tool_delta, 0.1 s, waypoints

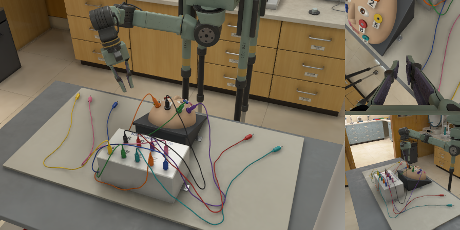R -176 753 1134, 26 95 -19, -92 18 -35, 18. Base. Camera 896, -1 62 79, 100 2 0

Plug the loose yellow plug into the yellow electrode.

R429590505488473534501 B500500500
